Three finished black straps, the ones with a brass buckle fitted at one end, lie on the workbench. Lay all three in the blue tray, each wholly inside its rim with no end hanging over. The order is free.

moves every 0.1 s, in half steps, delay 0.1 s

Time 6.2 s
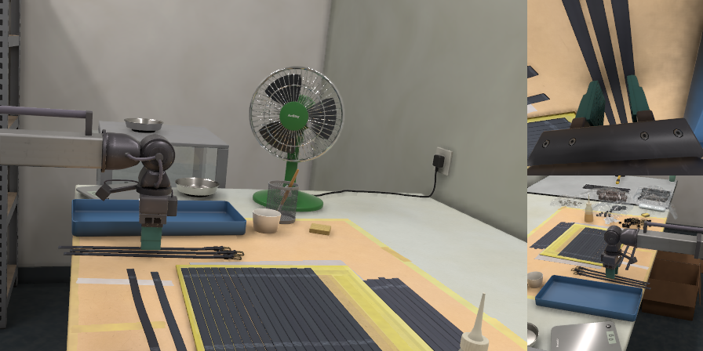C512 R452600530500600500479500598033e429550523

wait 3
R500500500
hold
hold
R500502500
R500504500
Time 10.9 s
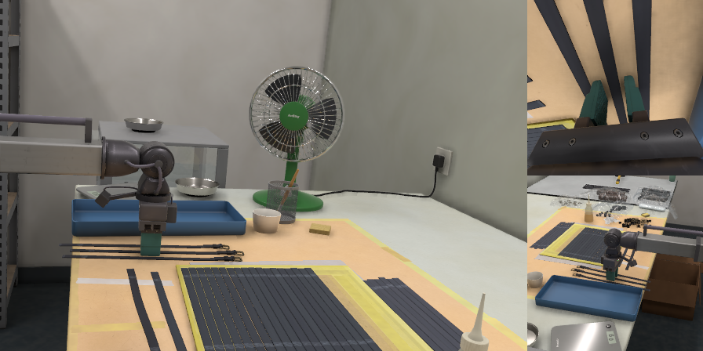C512 R453602530500600500479500598026e429554523

hold
R500502500500500500497
hold
R500500500500500500497
hold
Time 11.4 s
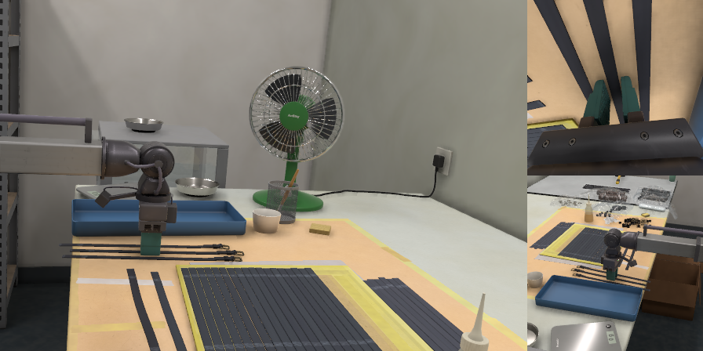C512 R453602530500600500479500598016e429554523

R500500500500500500497
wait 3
R500498500
R500490500e500490500
R500478500e500478500
R500464500e500466500
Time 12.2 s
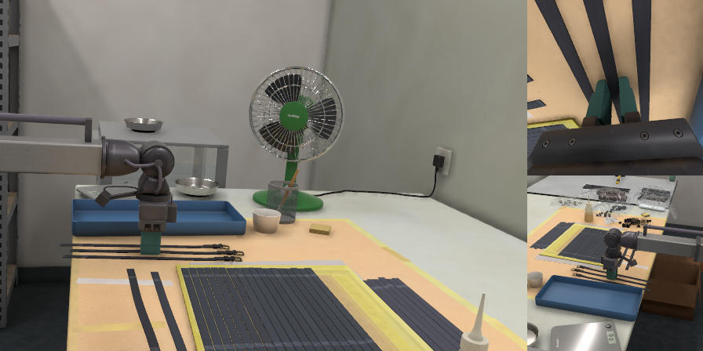C512 R453602530500600500479500598014e429553523

R500454500e500458500
R500442500e500454500
R500440500e500454500
R500440500e500454500
R500442500e500456500
